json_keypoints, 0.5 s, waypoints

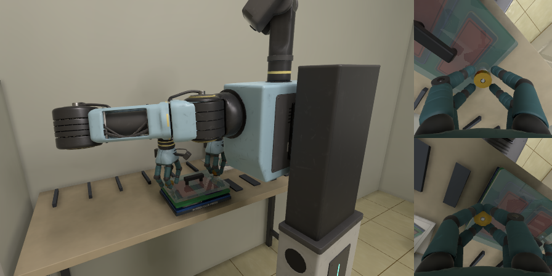R 326 5 888, 0 0 -100, -38 92 0, 0, tips 20 -6 131, 19 7 131, -19 8 131, -19 -8 131. L 351 202 888, 0 0 -100, -54 84 0, 25, tips 18 21 131, 19 -20 131, -19 -21 131, -19 20 131. Base. Camera -348 529 1267, 78 -56 -27, -59 -81 -1
{"right": {"points": [325.0, 5.6, 1008.0, 329.5, -4.0, 888.1, 321.8, 14.5, 888.0], "thumb": [19.6, -6.3, 130.5], "index": [18.6, 7.5, 131.4], "middle": [-18.6, 7.7, 131.1], "ring": [-18.6, -8.1, 130.7]}, "left": {"points": [350.4, 202.4, 1007.6, 338.5, 221.0, 887.5, 362.7, 183.1, 887.7], "thumb": [18.5, 20.7, 131.0], "index": [18.6, -20.4, 130.9], "middle": [-18.6, -21.3, 130.9], "ring": [-18.6, 19.6, 131.0]}, "base": [0.0, 0.0, 0.000]}

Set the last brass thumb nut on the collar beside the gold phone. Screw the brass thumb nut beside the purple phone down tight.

{"right": {"points": [324.9, 4.9, 1008.6, 328.5, -4.3, 888.6, 320.8, 14.2, 888.6], "thumb": [18.7, 1.3, 127.1], "index": [18.6, -5.5, 125.2], "middle": [-18.6, -5.3, 124.7], "ring": [-18.6, 3.0, 125.1]}, "left": {"points": [350.2, 202.3, 1007.7, 338.9, 220.0, 887.6, 362.1, 184.0, 887.8], "thumb": [18.1, 19.9, 131.0], "index": [18.6, -20.0, 130.9], "middle": [-18.6, -20.0, 131.0], "ring": [-18.6, 20.4, 131.2]}, "base": [0.0, 0.2, 0.000]}
